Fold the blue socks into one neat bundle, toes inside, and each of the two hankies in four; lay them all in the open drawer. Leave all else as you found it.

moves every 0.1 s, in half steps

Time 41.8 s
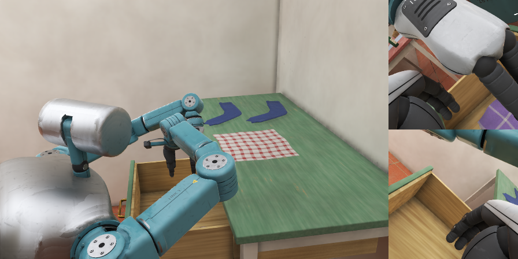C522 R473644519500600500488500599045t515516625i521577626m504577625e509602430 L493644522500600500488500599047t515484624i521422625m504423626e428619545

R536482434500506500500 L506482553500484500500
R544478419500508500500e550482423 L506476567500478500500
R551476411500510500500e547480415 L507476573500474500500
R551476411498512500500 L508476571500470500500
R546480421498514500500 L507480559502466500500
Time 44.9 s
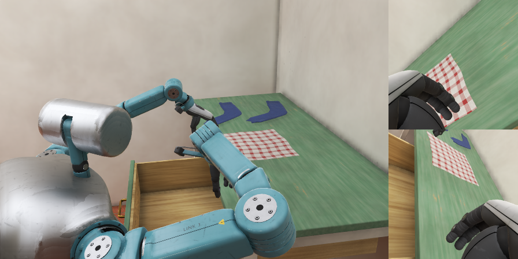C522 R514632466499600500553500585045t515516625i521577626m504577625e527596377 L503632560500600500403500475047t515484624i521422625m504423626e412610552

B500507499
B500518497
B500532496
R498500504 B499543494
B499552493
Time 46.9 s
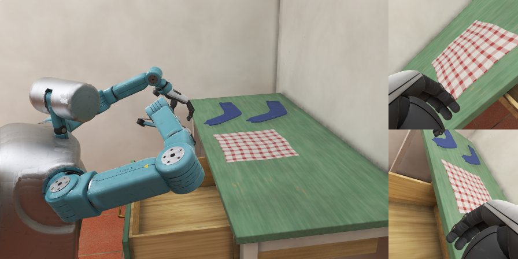C522 R482632522499600500560500580045t515516625i521577626m504577625e487596430 L479632617500600500401500483047t515484624i521422625m504423626e388610614

B516551485
B517556483
B519560482
B520563481
B520564481
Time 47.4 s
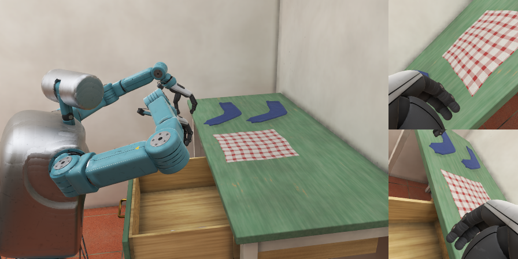C522 R479632547499600500566500576045t515516625i521577626m504577625e478596454 L483632642500600500400500490047t515484624i521422625m504423626e392609644

B520564481
B520564482
B519562482
B518558483
B516553484
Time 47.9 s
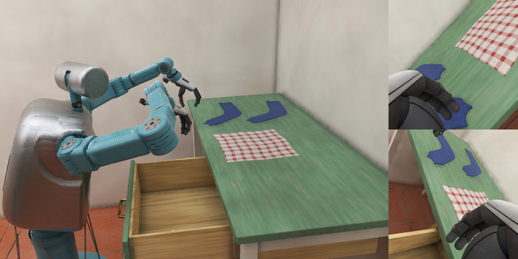C522 R477632571499600500570500571045t515516625i521577626m504577625e470596481 L487632666500600500400500497047t515484624i521422625m504423626e397610677

B515547486
B513541488
B510534490
B508526492
B505518495
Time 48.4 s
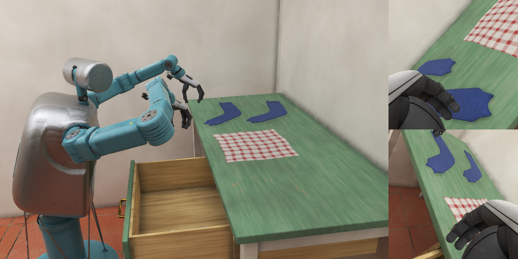C522 R477632588499600500573500568045t515516625i521577626m504577625e466596498 L491632682500600499400500501047t515484624i521422625m504423626e402610697

B502509497
B502505498
B504509497
B507520495
B510531492
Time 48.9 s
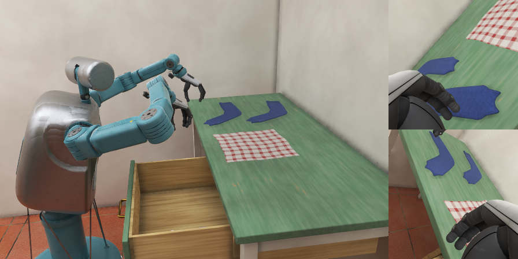C522 R478632593499600500574500567045t515516625i521577626m504577625e465596503 L493632687500600500400500503047t515484624i521422625m504423626e404610703

B513541489
B516548487
B519554486
B520558484
B521561483
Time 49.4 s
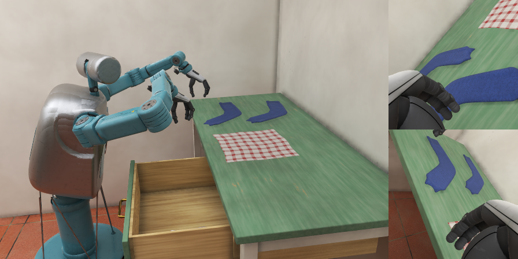C522 R480632617499600500578500563045t515516625i521577626m504577625e462596526 L500632710500600500400500508047t515484624i521422625m504423626e411610728

B522562483
B522561484
B520558484
B518554485
B517549487
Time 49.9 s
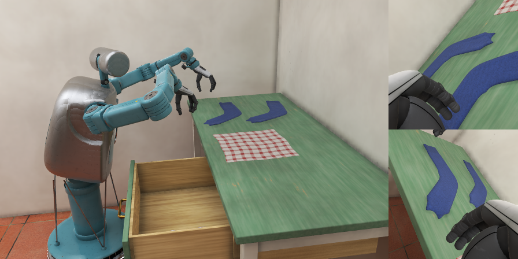C522 R484632642499600500582500558045t515516625i521577626m504577625e461596553 L510632734500600500401500514047t515484624i521422625m504423626e422610759

B515542489
B511533491
B508524493
B505514496
hold
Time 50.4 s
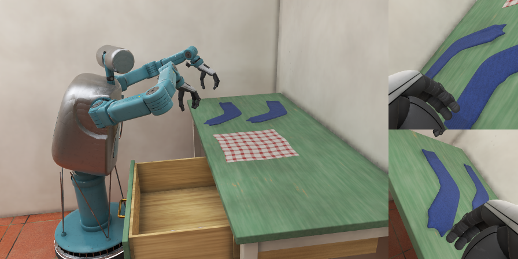C522 R486632654499600500583501556045t515516625i521577626m504577625e461596567 L515632745500600499401500517047t515484624i521422625m504423626e429609774

hold
hold
hold
hold
hold
hold
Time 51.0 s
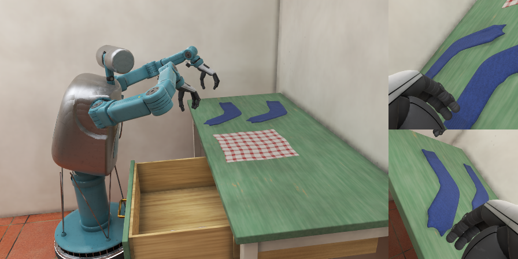C522 R486632653499600500583500556045t515516625i521577626m504577625e461596567 L515632744500600500401500517047t515484624i521422625m504423626e429610774

B504500500
B514501500
B526501500
B538502500
B548503500
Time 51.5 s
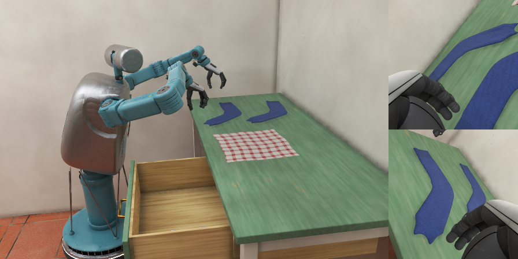C522 R499632656500600500583500556045t515516625i521577626m504577625e471596569 L527632747500600500401500517047t515484624i521422625m504423626e439610776

B555503500
B560503500
B562504500
B562504500
B560504501
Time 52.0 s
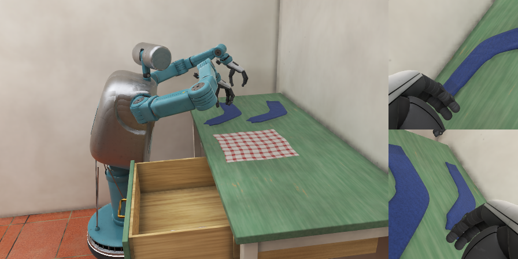C522 R532632664499600500583500556045t515516625i521577626m504577625e503596576 L561632754500600500401500517047t515484624i521422625m504423626e471610783

B555503501
B547502500
B538502500
B528502500
B516501500
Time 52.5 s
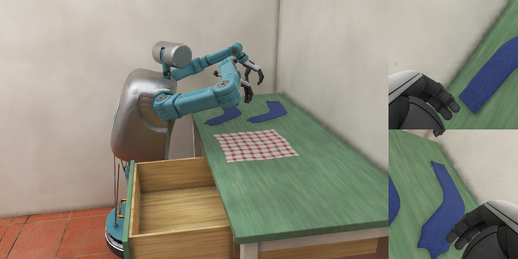C522 R553632668499600500583501556045t515516625i521577626m504577625e527596582 L581632759500600500401500517047t515484624i521422625m504423626e495609788

hold
hold
hold
hold
hold
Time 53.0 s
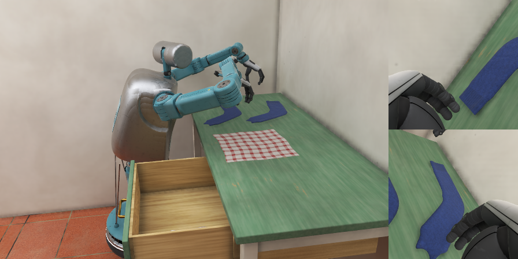C522 R554632668499600500583501556045t515516625i521577626m504577625e528596582 L582632759500600500401500517047t515484624i521422625m504423626e496610788

hold
R513510510 L517510494500498500500
R530524520 L538524486500494500500
R547538530500502500500 L561538479500492500500
R556544537 L576544475500490500500
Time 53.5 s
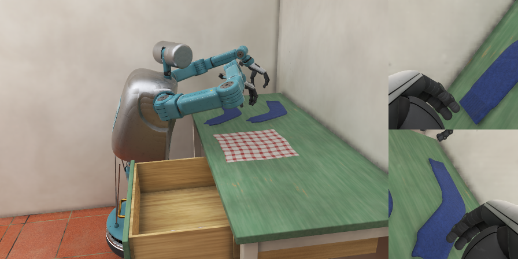C522 R561638673499600500583501555045t515516625i521577626m504577625e531598586 L591637756499600499401499512047t515484624i521422625m504423626e501611783

R561548542 L580550471500488500500
R560550539 L578552471502488498500
R547546530500502498500 L563546477502490498500
R534540522e511514527 L546538483500494498500
R524536517 L531536490500496498500
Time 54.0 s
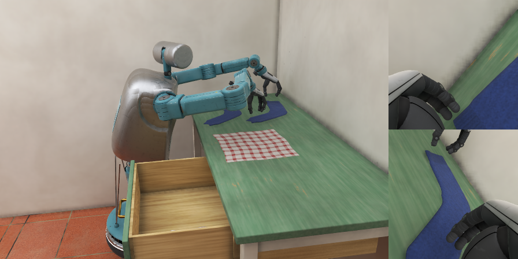C522 R573650681499600500584501554045t515516625i521577626m504577625e536605596 L608649750499600500400499504047t515484624i521422625m504423626e514614765

R517536512 L523536493500496498500
R509538505 L513538495
R502536500 L504536498
R500522500 L500524500
R500508500
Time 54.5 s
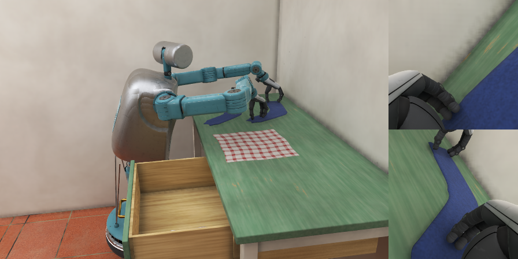C522 R575657683500600500584500554045t515516625i521577626m504577625e537609598 L610658750500600500400500503047t515484624i521422625m504423626e515618762

hold
hold
hold
hold
R498498500 L498498502
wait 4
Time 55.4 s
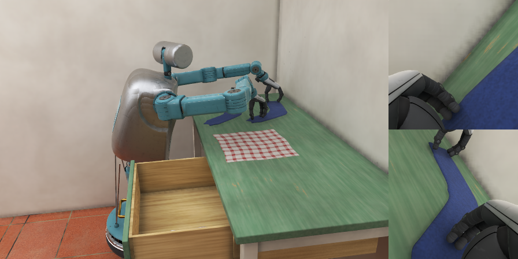C522 R575657682500600500584500554045t515516625i521577626m504577625e537609597 L610657750500600500400500503047t515484624i521422625m504423626e515618762

R500504500 L500504500
R500508500 L500508498500500502500
R500510500 L500510500
R500510500 L500510500
R500510500 L500510500
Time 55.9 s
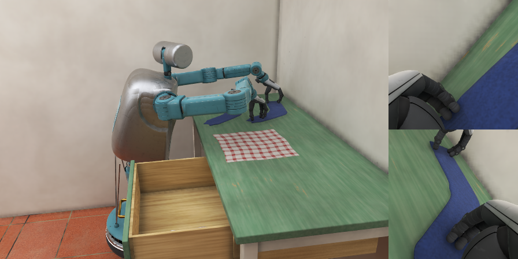C522 R575659683500600500584500554045t515516625i521577626m504577625e538610597 L610659750500600500400500503047t515484624i521423625m504423625e515619762

R500512500t500504499i500496499m500498500 L500510500t500497500i500502500m500503500
Rt500506500i500494500m500495501 L500512500t500494500i500505500m500505500
R500512500m500495500
Ri500495500m500495500 L500514502t500495500i500505500m500505500
Rt500505500i500493500m500495500 L500514502t500496500i500504500m500505500
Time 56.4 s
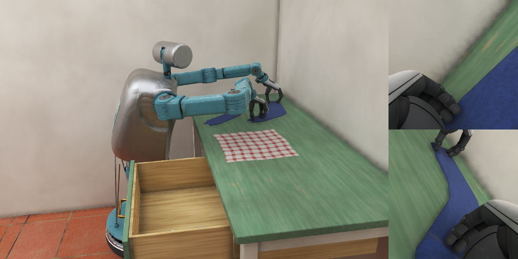C522 R575659683501600500584499554036t515520625i521571626m504572625e538610597 L610659750500600500400500503036t515479624i521427625m504428625e515619762

Rt500505500i500493500m500495500 Lt500496500i500504500
Rt500505500i500494500m500495500 Lt500496500i500504500m500504500
Rt500506500i500493500m500495500 Lt500495500i500504500m500504500
Rt500506499i500493499m500495500 Lt500495500i500504500m500504500
Rt500506499i500493499m500495500 L500516502t500495500i500504500m500504500
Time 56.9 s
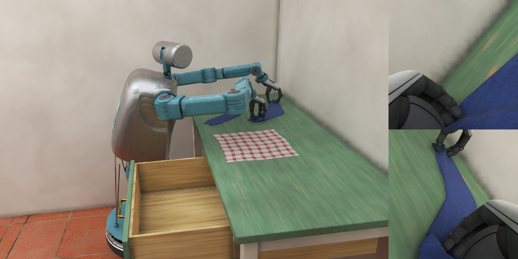C522 R575659683500600500584499554022t515526624i521562626m504564625e538611598 L610659749500600500400500503027t515475625i521432625m504435625e515619762

Rt501506500i500493500m500495500 Lt500495500i500504500m500504500
Ri500495500m500495500 L500514502t500494499i500504500m500504500
Rt500504500i500494500m500495500 Li500504500m500504500
Rt500505500i500493499m500495500 Lt500495499i500504500m500504500
Rt500506500i500494500m500495500 Lt500496500i500504500m500504500
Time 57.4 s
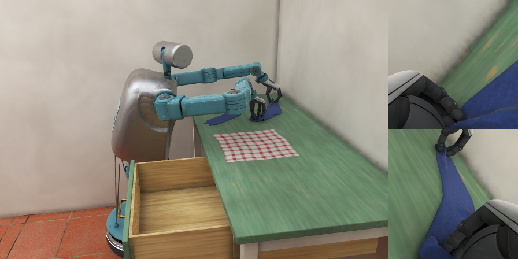C522 R575659683500600500584499554010t515531625i521555626m504558625e538611598 L610659749500600499400500503016t515469624i521437625m504440625e515619762

Rt500506500i500494499m500495500 L500514502i500504500m500504500
Rt500507500i500494499m500495500 Lt500497500i500504500m500504500
Rt500507500m500495500 L500516502t499496500i500504500m500504500
Rt500502499i500496499m500494500 Li500504500m500504500
Rm500494500 Lt499496500i500504500m500504500
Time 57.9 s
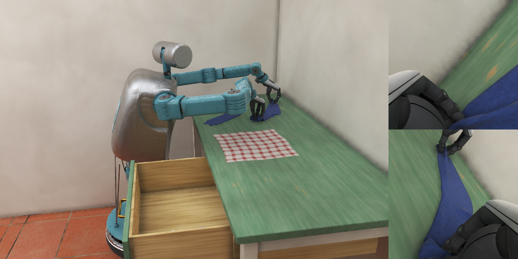C522 R575659683500600500584500554000t515535625i522549625m504551626e538610598 L610659749500600499400500503006t515466624i521444625m504446625e515619762

R502512500t501512497i499494498m501497498 Lt500495500i500504500m500504500
Rt502521494i498490496m501496497 Lt500495500i500504500m500504500
R500512498t503528490i498486494m501495496 Lt500499499i500505500m500504500
L502516502i500505500m500505500
Lt500499499i500506499
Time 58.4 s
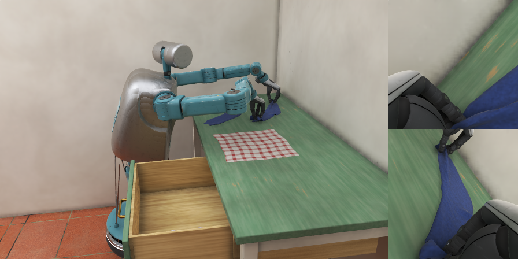C522 R575659683500600500584500555000t514537625i520549625m504550625e538610598 L610659749500600500400500503002t516467625i521448626m504451625e515619762

L500514502t500496499i500502499m500500499
Lt500488497i499506497m500502498
Lt501480494i499510495m500504497
Lt502476491i498514494m501507497
hold
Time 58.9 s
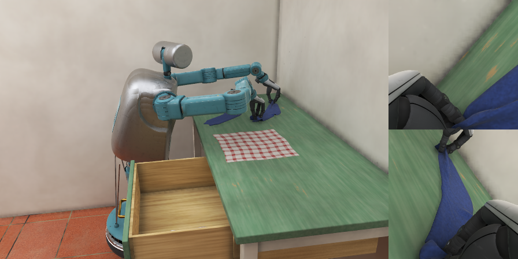C522 R575659683500600500584500554000t514537625i520549625m504550625e538610598 L610659749500600500400500503000t515465625i519450625m504451625e515619762

hold
hold
hold
R500496500 L496496502
R496474502 L492476501
R490446503 L486448500
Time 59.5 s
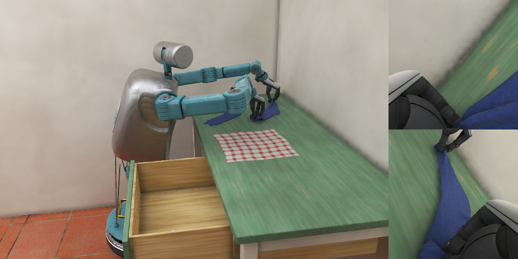C522 R574657683500600500584500554000t514537625i520549625m504550625e538609598 L609657749499600500400499503000t515465625i517450625m505451625e515618763

R483428504 L482426498
R483424504 L480422498
R485424504e491456507 L482424498
R485422504e491454511 L482424498
R485424504e491458511 L480426496
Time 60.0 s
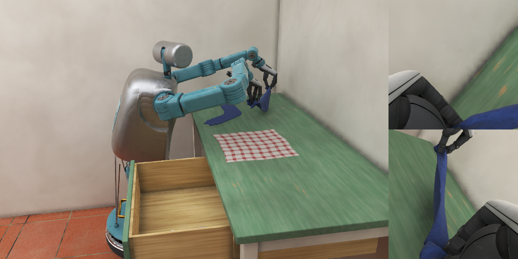C522 R570635684500600500584500554000t514537625i520549625m504550625e536599599 L604635749500600500400500503000t515465625i517450625m505451625e513609765

R488440503 L484440496
R492454501 L490454499
R494474501 L494474499
L498492500
hold
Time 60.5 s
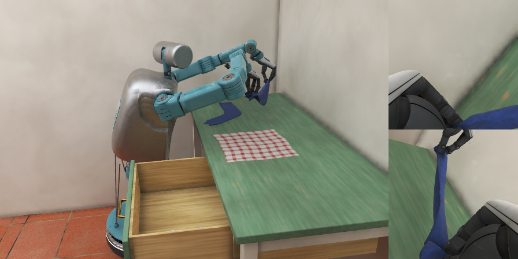C522 R568626684500600500584500554000t514537625i520549625m504550625e534594600 L602627748499600500400499503000t515465625i517450625m505451625e512604765

hold
hold
hold
R502502500
L500502500
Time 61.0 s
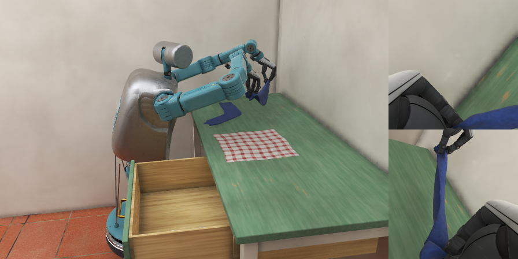C522 R568627684500600500584500554000t514537625i520549625m504550625e534594600 L602627748499600500400499503000t515465625i517450625m505451625e512604765

hold
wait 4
B498500501
B489497504
B475493509
L496496498 B462490513
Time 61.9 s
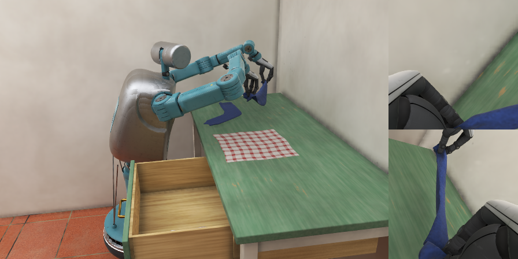C522 R564627684499600500583501556000t514537625i520549625m504550625e530594600 L596627749499600500400499501000t515465625i517450625m505451625e506604764

B453488516
B451487518
B457488516
B468491512
B483495506
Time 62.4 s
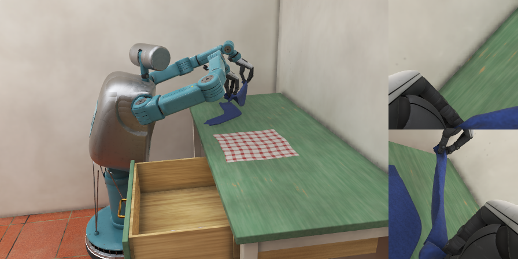C522 R541626682500600500580500560000t514537625i520549625m504550625e512594596 L570626748500600500400500496000t515465625i517450625m505451625e478604759

hold
hold
hold
hold
hold
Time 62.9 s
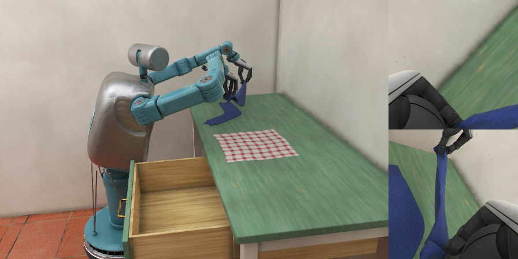C522 R539627682500600500580500560000t514537625i520549625m504550625e511594596 L568627749499600500400499495000t515465625i517450625m505451625e477604758

hold
L500500500
hold
hold
hold
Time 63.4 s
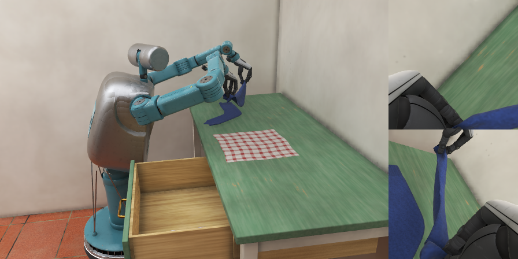C522 R539627682500600500580500560000t514537625i520549625m504550625e511594596 L567627748499600500400499495000t515465625i517450625m505451625e477604758

hold
hold
hold
hold
R514502484500496500500 L502502486500496500500
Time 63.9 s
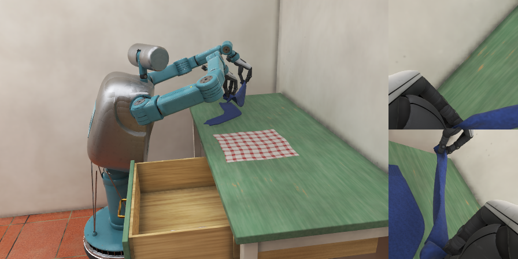C522 R539627682500600500580500560000t514537625i520549625m504550625e511594596 L567627748499600500400499495000t515465625i517450625m505451625e477604758

R530506467500490500500 L499506472500490500500
R534518456500486500500 L490518463500486500500
R523532458500484500500 L478530467500484500500
R500540480500488500500 L467540488500488500500
R480544500500494500500 L461544505500494500500
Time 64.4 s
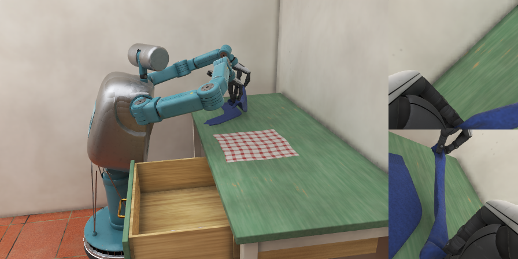C522 R544633673500600500572500569000t514537625i520549625m504550625e512601587 L563633741500600500401500484000t515465625i517450625m505451625e475608763

R466546514 L459546519
R462544518 L459544521500498500500
R461544520e503508506 L459544523
R459544521e505508513 L459542525
R457544523e506512515 L461542525
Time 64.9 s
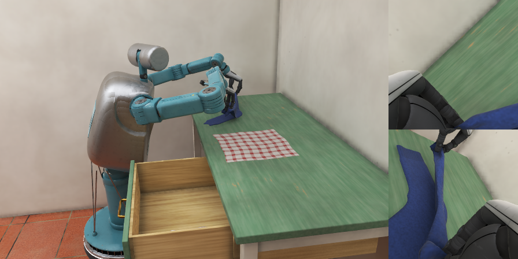C522 R534644678500600500572500569000t514537625i520549625m504550625e513604588 L552644747500600500402500483000t515465625i517450625m505451625e466616775

R459544521500498502500e506512517 L461544525
R459542521 L461544525
R459540521 L461540523
R468532516 L470532518e467510524
R478522512 L478522513e476502517
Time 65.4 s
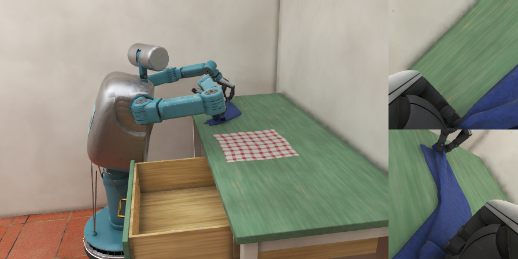C522 R524655684499600500571501570000t514537625i520549625m504550625e514608593 L542655753500600500402500483000t515465625i517450625m505451625e456621784

R487512505t503514495i501495498m500502499 L489512507t502486495i503505497m499499498
R494506499t501495498i502513501m500515500 Lt501505499i504489500m499484500
R497504496t501481499i501524501m500527501 L500502500t500517500i502476501m499472501
R497502496t501477500i500527499m500523501 Lt500522500i502478500m500477500
R495500495m500515500 Lt500516501i501482500m500486500
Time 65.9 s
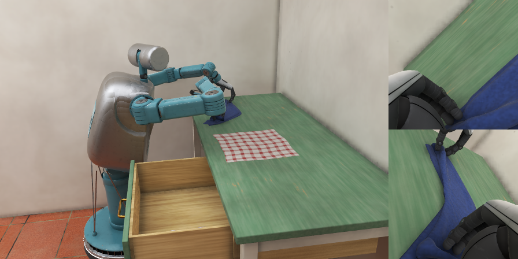C522 R522657684499600500571501570023t515528624i521564626m504569626e515609593 L541657754500600500402500483025t515473624i520434626m504431626e454621785

R495500495t500492500i500508499m500505500 Lt500507500
R497500496t500498500 Li500497500
R497502496 L500502500
R495502495
R495500495
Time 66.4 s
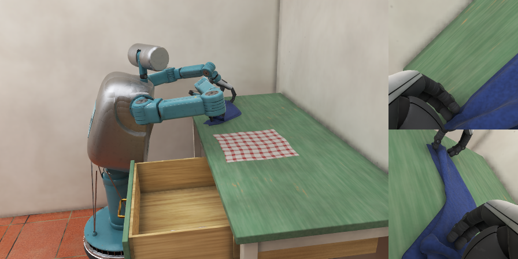C522 R521657682499600500571501570046t515516624i521577625m504577626e514609592 L541657754500600500402500483046t515484624i521423625m504423625e454621785

R497500496 Lt500499500
R497500496
hold
hold
R500500500
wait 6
R502502500 L502502500
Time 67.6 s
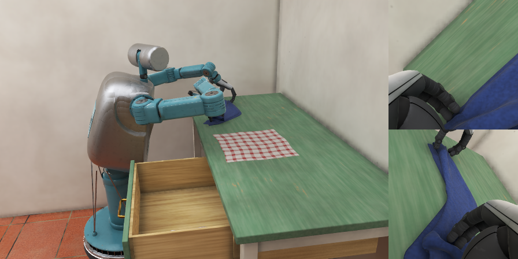C522 R520657682499600500571501570046t515516624i521577625m504577626e514609591 L541657754500600500402500483045t515483624i521423625m504423625e454621785

R502506500500500498500 L502506500
R500508500 L500508500
R498510500 L500508500
R500510500 L500508500
R500510500 L500510500
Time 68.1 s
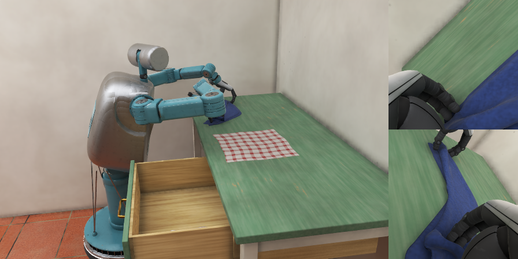C522 R520659682501600500571499570046t515516624i521577625m504577625e514610591 L541659754500600500402500483045t515483624i521423625m504423625e454622785

Rt500506500i500496500m500495500 L500510500t500495500i500505500m500505500
Ri500496500 L500512500
R500510498t500506500i500496500m500495500 Li500505500m500505500
Rt500505500i500496500m500495500 Lt500495500i500505500m500505500
Rt500504500i500496500m500495500 Li500505500m500505500
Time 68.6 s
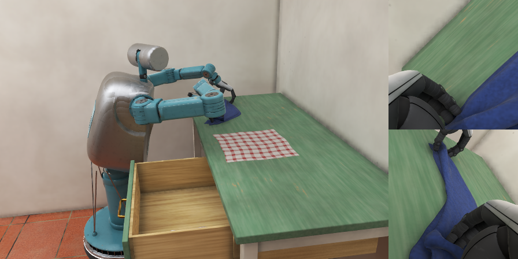C522 R520659682501600501571499570035t515522625i521573625m504572625e514610591 L541659754500600500402500483036t515481624i521429625m504430625e454622785

Rt500504500i500496500 Li500505500m500505500
Rt500505500i500496500m500496500 Lt501495500i500505500m500505500
Ri500496500m500496500 Lt501495500i500505500m500505500
Rt500505499i500496500m500496500 Lt501494500i500505500m500505500
Rt500505499i500496500m500496500 Lt500494500i500505500m500505500
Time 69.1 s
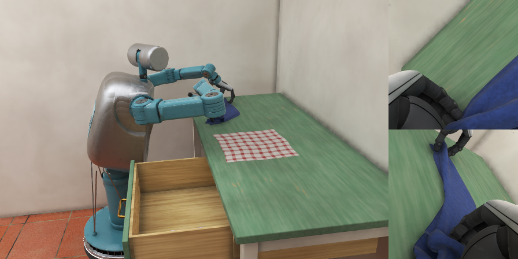C522 R520659682501600501571499570024t515528624i521568625m504567625e514610591 L541659754500600500402500483026t515478625i521437625m504437625e454622785

Rt500505500i500496500m500496500 Lt500493500i500505500m500505500
R498512498i500496500m500496500 Lt500493500i500505500m500505500
Rt500503500i500496500m500496500 L500510502t501492500i500506500m500505500
Rt500504500i500496500m500496500 Lt501498499i500506500m500505500
R500510498t500504500i500496500m500496500 Li500506500m500505500
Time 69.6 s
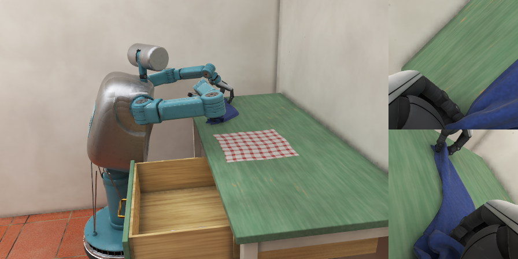C522 R520659682501600501571498570015t515533624i521563625m504563625e514610591 L541659754500600500402500483014t515473625i521444626m504444625e454622785

Rt500504500i500496500m500496500 L502512502i500506499m500505500
Rt500505500i500495500m500496500 Li500507499m500505500
R498512498t500505500i500495500m500495500 Li500506499m500505500
Rt500505500i500495500 Lm500505500
R498510498t499506500i500494500m500495500 Lt500492499i500504499m500501499
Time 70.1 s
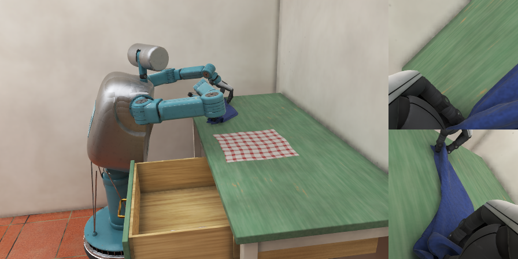C522 R520659682501600501571498570005t516538625i521558626m504558625e514610591 L541659754500600500402500483007t516474624i521452625m504452625e454623785

Rt499506500i500496500m500495500 L500512502t501481496i499510496m500504498
R498512498t499508499i500500499m500494499 Lt502471490i498516492m500507495
Rt500506499i500496499m500498499 L500512502t503470489i497518491m501509495
Rt501514494i500489496m500495497 Lt503470489
Rt502524489i499482494m500491496 L500512502m501509496
